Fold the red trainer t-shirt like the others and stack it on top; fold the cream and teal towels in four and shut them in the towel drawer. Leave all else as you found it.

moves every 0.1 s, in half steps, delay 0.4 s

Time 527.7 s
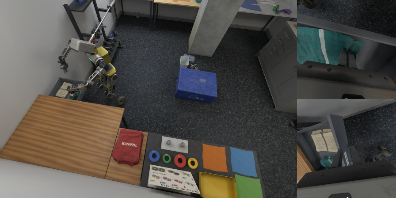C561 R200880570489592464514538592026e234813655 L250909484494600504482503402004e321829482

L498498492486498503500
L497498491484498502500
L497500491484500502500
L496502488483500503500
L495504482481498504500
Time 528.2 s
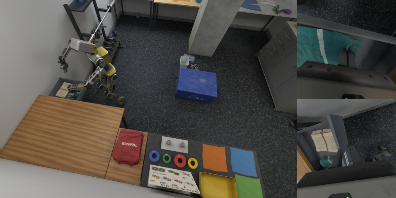C561 R200880570489593464514538592026e234813655 L249908482491599492484491402004e321827481

L493506481481498504500
L493506481483498503500
L495504489489500502500
L498502496
L499500497500500500500
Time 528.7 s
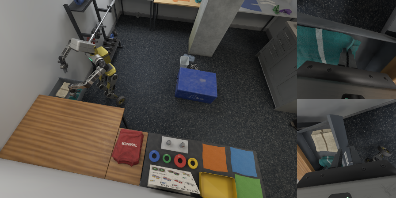C561 R200880570489593464514538592026e234813655 L248909478489597477485475404004e320826482

hold
L500500500
hold
hold
hold
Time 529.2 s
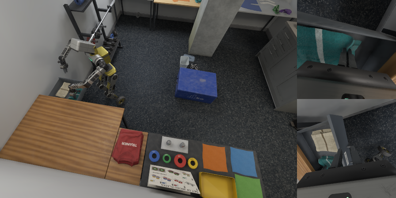C561 R200880570489592464514538592026e234813655 L247909476488595471486470406004e318827483

L499490502
L499480504503500499500
L499474504504500498500
L501474506504500498500
L499474504
L498476506
L500478507
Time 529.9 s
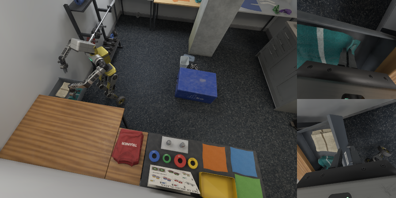C561 R200880570489592464514538592026e234813655 L247907477488595472486470406004e319825482

L500478507
L499478504
L499478504
hold
L499496502
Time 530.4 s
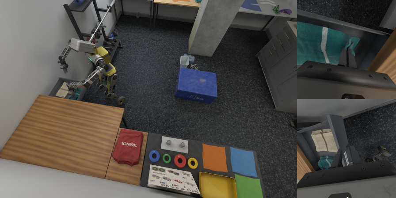C561 R200880570489592464514538592026e234813655 L247900479489596473486472405004e319821480

hold
hold
hold
hold
hold
hold
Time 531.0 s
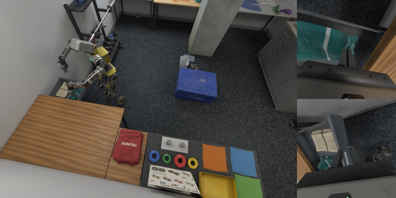C561 R200880570489593464514538592026e234813655 L247896479489596473486472405004e319819479

hold
R501496498499502497505 L502476508501502503500
R502492497499504497509 L503454517
R502490497499504497500 L503446517
R502492497498504496505 L503448517502500501500
R502492497499506494500 L502448518502502501500
R504490498501506496505 L504446519501502503500
R502490497499504497500 L502446518501502503500
R503490495498504496505 L503448517
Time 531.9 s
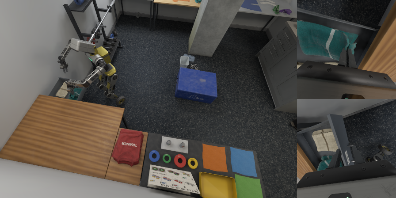C561 R201878570490592463518538591040e234813655 L247886483487596474485472405004e321814476

R504490498498504496500 L503446517502502501500
R504490498499504497500 L503446517501502503500
R503490495501506496500 L503446514502502504500
R503490495499506494500 L501444513503504507500
R503488495499506494500 L501444510503506507500
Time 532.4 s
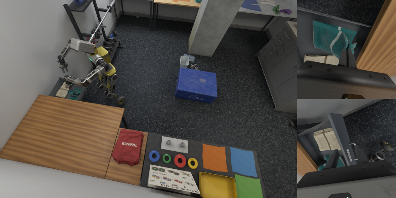C561 R202876569492592463523538589050e233813655 L248873488485596475484473405004e322808474

R505486496499508494500 L501444510503506507500
R503488495497508493500 L501444510503504507500
R503488495499506494500 L502444511504504508500
R503488495499506494500 L503444509504506508500
R506488494499506494500 L502444508503506507500
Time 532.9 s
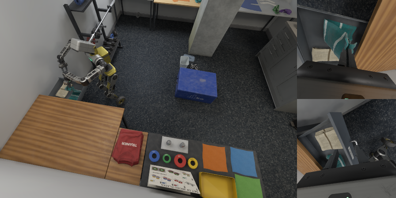C561 R202873568494593463530537588050e233813655 L249857491479595478482474405004e325801472

R503488495499506494500 L501442510503504507500
R503488495498506496500 L502442508503504507500
R503486495498508496500 L503442507503506507500
R505486496499508494500 L503442507504506508500
R503488495499506494500 L502440504503506509500
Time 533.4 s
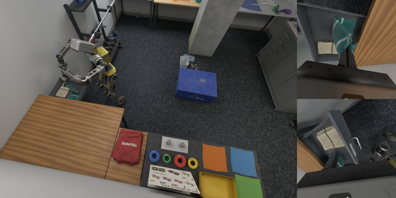C561 R204869566497592462538537585050e233812654 L249840494471594482480476405004e329793470

R503488495499506494500 L503442502505508511500
R503488495497506493500 L502440501505508511500
R505488496497506493500 L502440501505508511500e521476495
R502488497499506494500 L503440499504508512500
R503486495499508494500 L504440501504508512500
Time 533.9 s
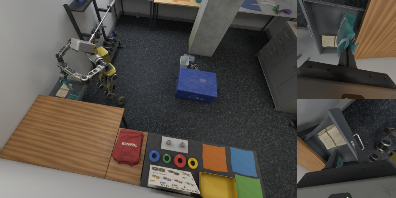C561 R205866565498592461545536582050e232812654 L250824495463592487476477406003e333787468

R504486493499508494500 L504438501505508511500
R503486495499506494500 L503438499505508511500
R502488497499506494500 L504438498505508511500
R505488496499506494500 L504438498505506511500
R505488496498506496500 L506440499505506511500
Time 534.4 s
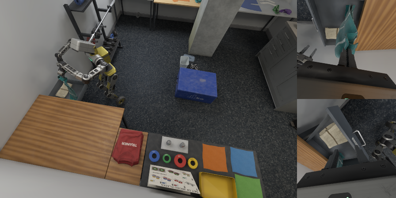C561 R206862564501591459552534578050e232812653 L251809496453588493472478406003e337783467

R503488495498506496500 L506438499504508512500
R503488495499508494500 L506438499505508513500
R503488495499508494500 L507438500507508512500
R503488495499506494500 L508436498504508512500
R503486495499506494500 L508436498504508512500
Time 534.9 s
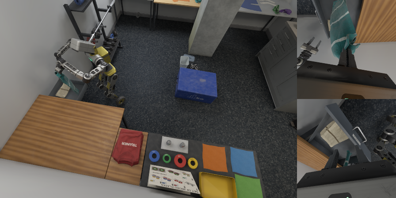C561 R207859563503591458558533575050e232811653 L252793495445583501468479407003e341779467

R503488495499506494500 L508436498505508513500
R503488495499506494500 L508436498507510512500
R503488495499506494500 L508436498505510513500
R503488495498506496500 L509438501504508512500
R505488496498506496500 L510438499504508512500
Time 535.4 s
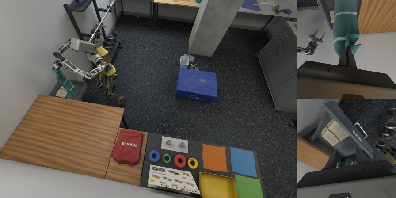C561 R207855561504590457564531570050e231811652 L254776495436576509464480409003e344775467

R504488498499506494500 L510438499507508512500
R502488497499506494500 L508442498507508512500
R502488494499506494500 L508444498505506511500
R503488495499506494500 L508446498503506509500
R505488496499506494500 L509448497503508509500
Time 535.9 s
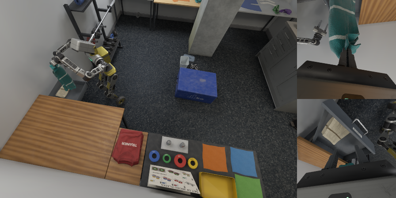C561 R209852560506589455570528566050e231811652 L257758495429568518459480411003e345772468

R505490496498506496500 L509448497504508512500
R503490495498506496500 L510448499505506511500
R502488497499506494500 L510448499505506511500
R502488497499506494500 L508452498503506509500
L506472499
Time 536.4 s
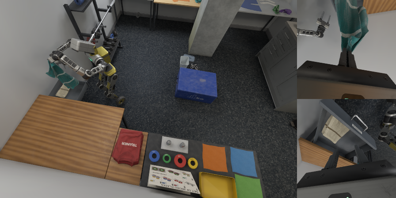C561 R210849559508588453575525561050e231811651 L260742494423559526454479413003e345767471

R501498498 L503490499501502503500
hold
hold
hold
hold
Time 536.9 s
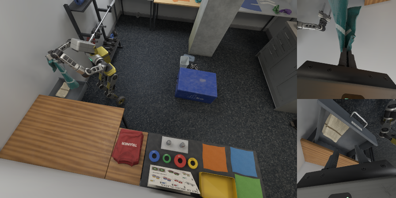C561 R210847558509587452578523558050e231811651 L261732494421553531453478415003e345763473

hold
hold
hold
hold
hold
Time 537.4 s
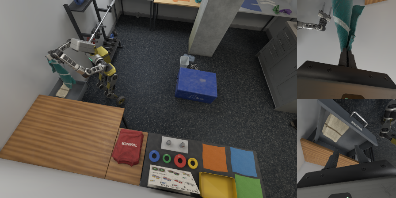C561 R210847558509587452578523558050e231811651 L261732493421553531452478415003e345764473

hold
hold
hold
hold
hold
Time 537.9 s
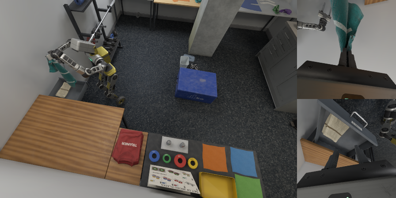C561 R210847558509587452578523558050e231811651 L261733493421553531452478415003e345764473

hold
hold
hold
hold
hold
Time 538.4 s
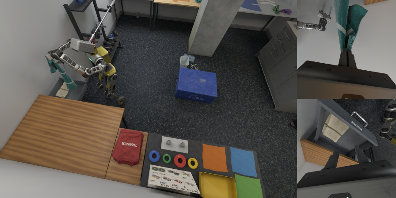C561 R210847558509587452578523558050e231811651 L261733493421553531452478415003e345764473

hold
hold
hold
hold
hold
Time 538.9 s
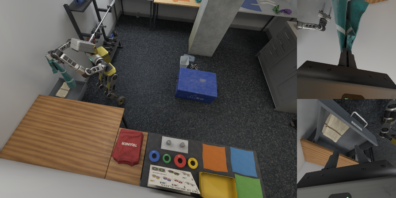C561 R210847558509587452578523558050e231811651 L261733493421553531452478415003e345764473

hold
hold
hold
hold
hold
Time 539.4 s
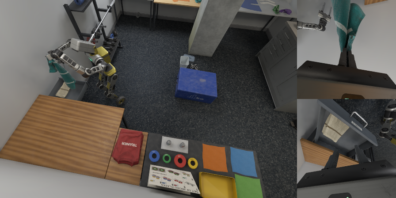C561 R210847558509587452578523558050e231811651 L261733493421553531452478415003e345764473

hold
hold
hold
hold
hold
